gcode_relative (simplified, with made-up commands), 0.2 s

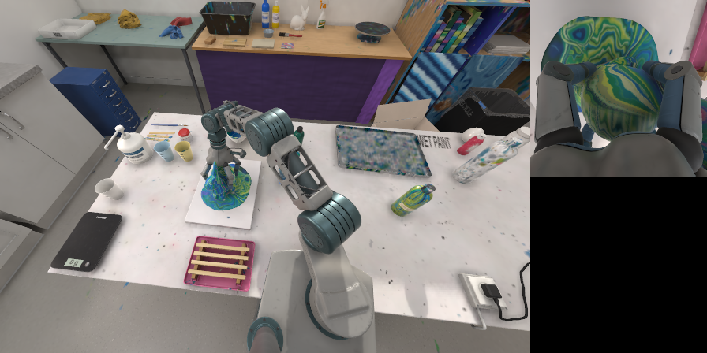R 412 471 82, -28 -4 -96, -73 66 19, 104, tips 0 -61 157, 64 0 158, 0 62 157, -61 0 158. Base. Head 14 56. Camera 10 181 775, 54 14 -83, 24 -97 0

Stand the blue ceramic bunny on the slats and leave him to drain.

G91 G1 X-18.2 Y-5.1 Z17.3 A-0.1 B0.3 C5.8 S89.4
